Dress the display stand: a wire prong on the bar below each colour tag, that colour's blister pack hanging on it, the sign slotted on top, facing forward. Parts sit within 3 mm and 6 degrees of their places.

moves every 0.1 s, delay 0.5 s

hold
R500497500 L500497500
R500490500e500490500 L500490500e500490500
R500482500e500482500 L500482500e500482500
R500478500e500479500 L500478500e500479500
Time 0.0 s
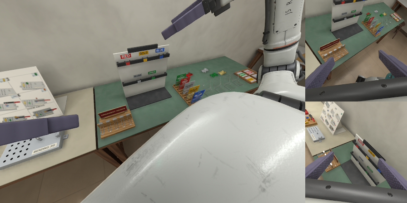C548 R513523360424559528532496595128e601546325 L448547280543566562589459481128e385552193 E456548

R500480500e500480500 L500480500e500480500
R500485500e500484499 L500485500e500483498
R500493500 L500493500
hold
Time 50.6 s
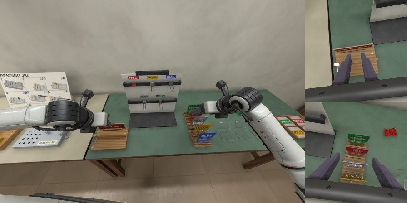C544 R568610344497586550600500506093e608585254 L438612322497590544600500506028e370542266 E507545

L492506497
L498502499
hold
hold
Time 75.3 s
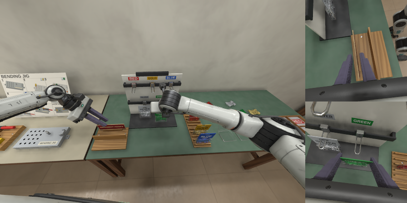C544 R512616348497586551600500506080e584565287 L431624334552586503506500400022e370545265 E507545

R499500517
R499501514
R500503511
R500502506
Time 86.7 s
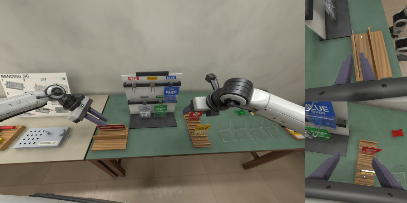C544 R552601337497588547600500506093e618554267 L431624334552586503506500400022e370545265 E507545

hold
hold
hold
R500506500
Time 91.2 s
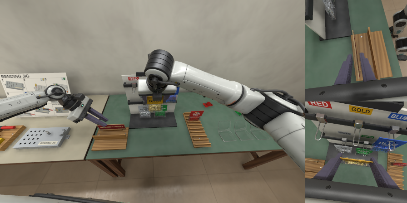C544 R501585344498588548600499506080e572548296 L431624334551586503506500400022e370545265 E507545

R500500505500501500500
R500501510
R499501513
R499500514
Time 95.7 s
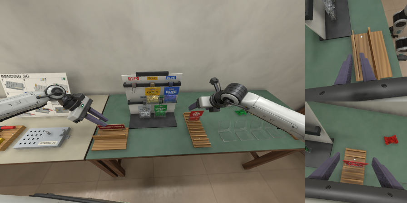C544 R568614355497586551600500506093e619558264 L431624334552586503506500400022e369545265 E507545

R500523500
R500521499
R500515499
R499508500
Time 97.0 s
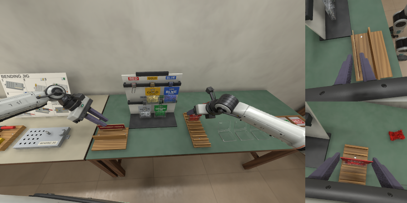C544 R568626355497586551600500505093e617563263 L431624334552586503506500400022e369545265 E507545

R500491500
R499481500
R493474498e502489504
R486472495e500489507
R472476491e494493512
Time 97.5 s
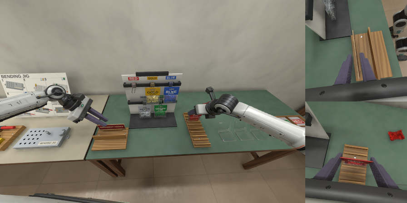C544 R568626355497586551600500505080e617563263 L431624334552586503506500400022e369545265 E507545

R460482488
R454484486
R452484485
R451484485
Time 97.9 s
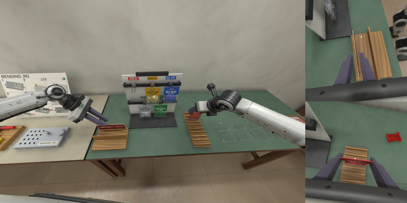C544 R567620355497586551600500505080e618561264 L431624334551586503506500400022e369545265 E507545

R451484485
R451483487
R451483489
R450483491
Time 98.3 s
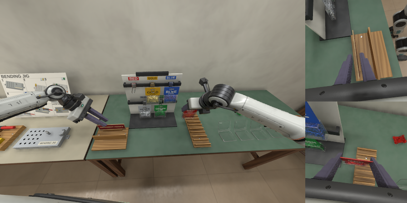C544 R551610350497586551600500505080e613559270 L431624334551586503506500400022e370545265 E507545

R450483493
R450483496
R449483497e455487518
R449483498e455475517
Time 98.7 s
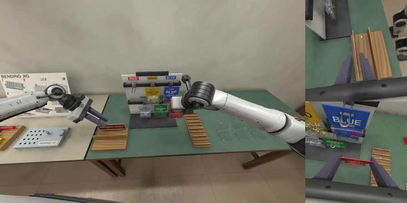C544 R530603343498586551600500505080e600560281 L431624334551586503506500400022e369545265 E507545

R450483500e455475513
R451483501
R454484501
R463487508
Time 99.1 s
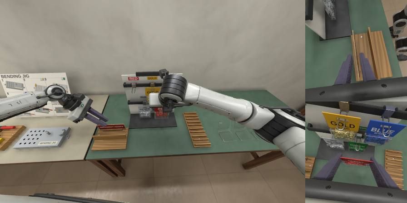C544 R508596340498586551600500505080e581557291 L431624334551586503506500400022e370545265 E507545

R475492516
R487496519
R495498517
R499499511
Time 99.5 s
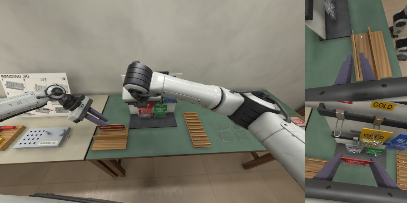C544 R486589340498586551600499505080e560548296 L431624334551586503506500400022e370545265 E507545

hold
hold
hold
hold
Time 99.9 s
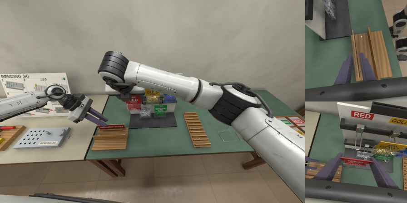C544 R475585345498586551600499505080e548544296 L431624334551586503506500400022e370545265 E507545

R500500505
R500500510
R500500513
R500501514
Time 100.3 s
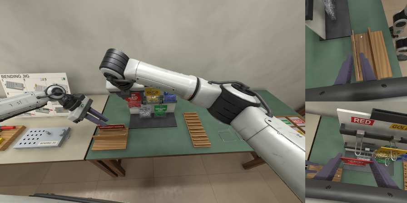C544 R474585348497586551600500505080e547543296 L431624334552586503506500400022e370545265 E507545

R499501514
R499501513
R499501511
R500502509
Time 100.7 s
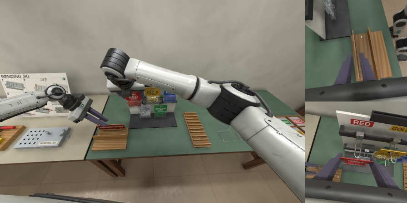C544 R474585349497586551600500506080e547543296 L431624334552586503506500400022e369545265 E507545

R500501505
R500500502
hold
R500500500
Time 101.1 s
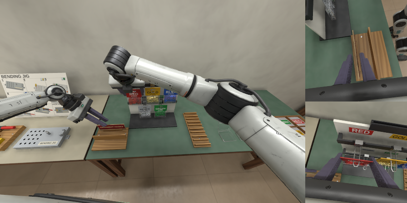C544 R474585356497586551600500505080e545542296 L431624334551586503506500400022e370545265 E507545

R500500500500500500507
hold
hold
hold
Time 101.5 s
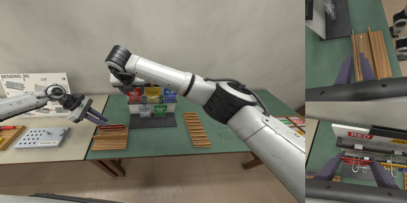C544 R474586358497586551600500505080e544542296 L431624334552586503506500400022e370545265 E507545

hold
hold
hold
L500506500
L500512500
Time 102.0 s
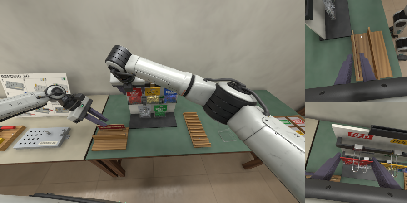C544 R474586358497586551600500505087e544542296 L431624334552586503506500400022e370545265 E507545

L500517500
L500518500
L500516500
L500512500
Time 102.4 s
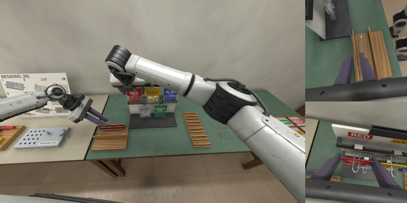C544 R474586358497586551600500505087e544542296 L431624334552586503506500400022e370545265 E507545

L499507500
hold
L500500500
hold
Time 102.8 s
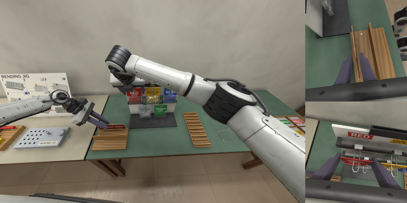C544 R474586358497586551600500505087e544542296 L431631334552586503506500400022e370548266 E507545

L500500500500500500496
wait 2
L500500500500500500496
hold
L500500500500500500496
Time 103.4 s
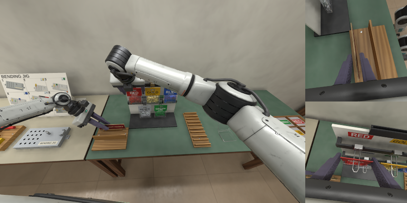C544 R474586358497586551600500505087e544542296 L431634334552586503506500400022e371549267 E507545

hold
L500500500500500500497
hold
L500500500500500500497
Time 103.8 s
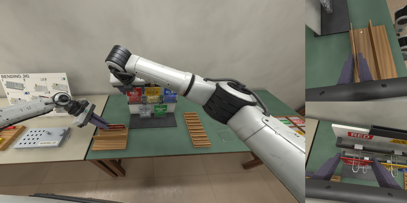C544 R474586358497586551600500505087e544542296 L431634334552586503506500400014e371549267 E507545

hold
hold
hold
hold
